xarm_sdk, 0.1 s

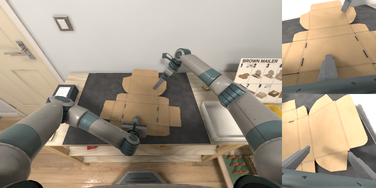R 735 -140 76, 3 43 -90, 87 -46 -19, 128. L 483 14 19, 78 -11 -62, -13 -99 1, 0. Base. Head -1 52. Camera 130 -3 716, 62 -1 -79, -2 -100 0
right.set_servo_cartesian([734.6, -139.6, 75.5, -168.3, -23.2, 57.5])
right.set_gripper_position(850)
left.set_servo_cartesian([483.4, 14.3, 19.3, 179.3, -52.0, -6.9])
left.set_gripper_position(0)
base.move(0.0, 0.0, 0.0)
head.move(-1.1, 51.7)

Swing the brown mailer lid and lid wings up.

right.set_servo_cartesian([709.9, -134.6, 127.1, -165.5, -25.2, 55.9])
left.set_servo_cartesian([482.1, 16.5, 5.9, 179.8, -49.9, -7.4])
